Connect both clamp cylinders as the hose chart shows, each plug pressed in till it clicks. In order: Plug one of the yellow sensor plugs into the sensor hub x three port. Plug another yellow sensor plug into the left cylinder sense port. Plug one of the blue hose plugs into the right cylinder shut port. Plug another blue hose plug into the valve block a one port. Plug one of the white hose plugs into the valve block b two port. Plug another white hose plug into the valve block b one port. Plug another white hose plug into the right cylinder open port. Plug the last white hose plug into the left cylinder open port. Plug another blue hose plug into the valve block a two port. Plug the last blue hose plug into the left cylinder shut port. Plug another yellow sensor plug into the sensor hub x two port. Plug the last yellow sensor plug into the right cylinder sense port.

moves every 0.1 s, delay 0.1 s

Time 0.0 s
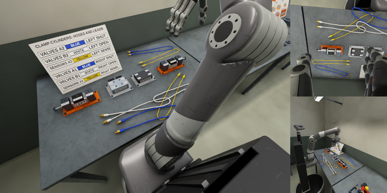C554 R556563397500600500414500449152t500408676i530590678m500590678r470590678e553532306 E469554

hold
R500499500
R500497500e500497500
R500493500e500493500
R500489500e500489500
R500487500e500486500
R500484500e500483499
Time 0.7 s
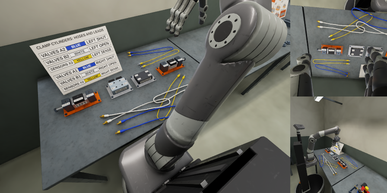C554 R556562397500600500414500449152t500408676i530590678m500590678r470590678e552532306 E469554

R500481500e500481500
R500478500e500480501
R500475500e503481502
R500475500e505482502
R500477500e504481501
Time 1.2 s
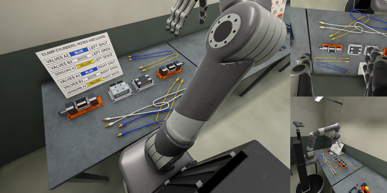C554 R556562397500600500414500449152t500408676i530590678m500590678r470590678e553531306 E469554

R500478500e502480501
R500479500e499478499
R500479500e501479500
R500478500e502480500
R501478500e501479500
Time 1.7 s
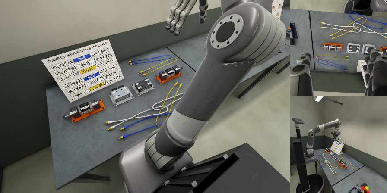C554 R555561397500600500414500449152t500408676i530590678m500590678r470590678e554533307 E469554

R500478500e500478500
R499478500e500478500
R499479500e497477499
R500479500e498478499
R500478500e502480500
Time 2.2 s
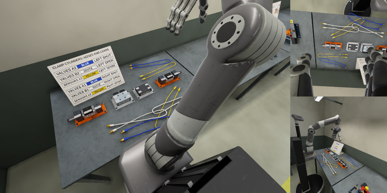C554 R555561397500600500414500449152t500408676i530590678m500590678r470590678e554533307 E469554

R501479500e501479500
R501478500e501479500
R499478500e498477499
R499478500e498478499
R500478500e501480500
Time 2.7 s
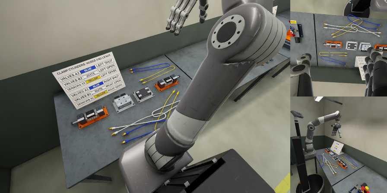C554 R556561397500600500414500449152t500408676i530590678m500590678r470590678e554533307 E469554

R501479500e500479499
R500479500e500479499
R499478500e501480500
R500479500e499478499
R500478500e500479500
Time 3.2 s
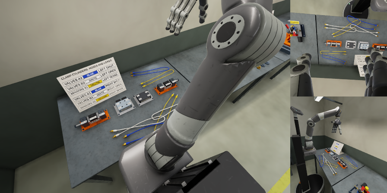C554 R556561397500600500414500449152t500408676i530590678m500590678r470590678e554533307 E469554

R500477499e502480500
R500478500e500479499
R500480500e497477499
R500479500e498478499
R500479500e499479500
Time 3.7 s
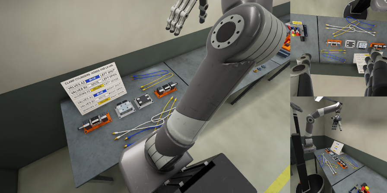C554 R555561397500600500414500449152t500408676i530590678m500590678r470590678e554533307 E469554

R500479500e499479500
R500479500e500479500
R500478500e501480500
R500479500e500479500
R500480500e498478499
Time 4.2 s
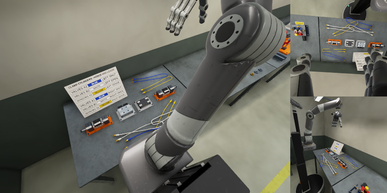C554 R555561397500600500414500449152t500408676i530590678m500590678r470590678e554532307 E469554

R500482500e494476497
R500484499e497477496
R499487499e500483498
R500491500e500490499
R501495501e500495500
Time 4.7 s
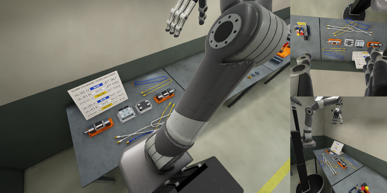C554 R555563397500600500414500449152t500408676i530590678m500590678r470590678e553532306 E469554

hold
hold
R500499499
B498500496
B493500487
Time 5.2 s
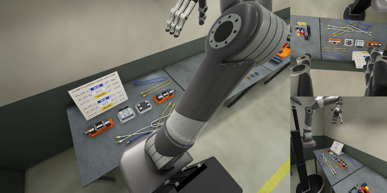C554 R556563397500600500414500449152t500408676i530590678m500590678r470590678e553532306 E469554

B485500474
B478501461
R503499497 B472501449
R503499498 B467502441
B463502433
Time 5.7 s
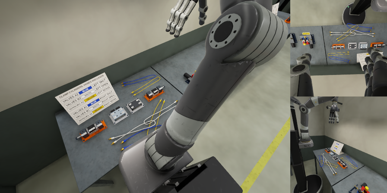C554 R556563397500600500414500449152t500408676i530590678m500590678r470590678e551532308 E469554

B461503429
B459503426
B459503427
B460503430
B463502434
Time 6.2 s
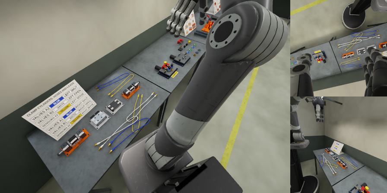C554 R556563397500600500414500449152t500408676i530590678m500590678r470590678e552532306 E469554

B467502442
B472502449
B478501460
R498500501 B484501474
B491501486
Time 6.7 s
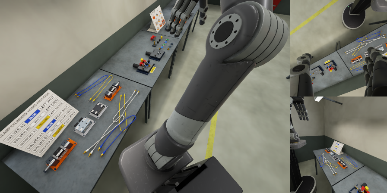C554 R556563397500600500414500449152t500408676i530590678m500590678r470590678e551532307 E469554

R496500502 B500500494
B511500494
B523500488
B533500482
R500501502 B543499476
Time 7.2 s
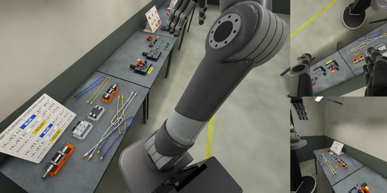C554 R555562397500600500414500449152t500408676i530590678m500590678r470590678e553532305 E469554

B551499472
B557499470
B562498468
B565498467
B566498468
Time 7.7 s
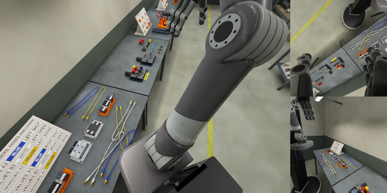C554 R556563397500600500414500449152t500408676i530590678m500590678r470590678e554532303 E469554

B563498469
R501500499 B559498470
B554499474
B547499478
B537499481
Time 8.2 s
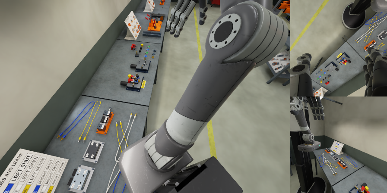C554 R556563397500600500414500449152t500408676i530590678m500590678r470590678e554532303 E469554

R500499499 B526499487
B515500494
B506500500
B501500509
B501500520
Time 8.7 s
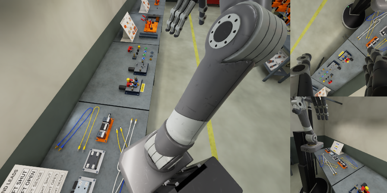C554 R556563397500600500414500449152t500408676i530590678m500590678r470590678e553532306 E469554

B502500531
B504500540
R498500500 B505500549
B505500558
R499500500 B505500565
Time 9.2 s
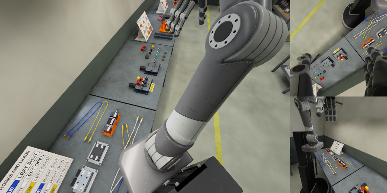C554 R555563397500600500414500449152t500408676i530590678m500590678r470590678e552532306 E469554

R499500500 B506500570
B507500574
B508500577
B508500578
B507500578
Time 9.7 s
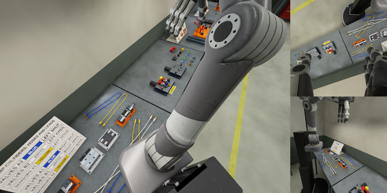C554 R555563397500600500414500449152t500408676i530590678m500590678r470590678e554532305 E469554

B507500575
B507500571
B506500566
B505500560
B505500552
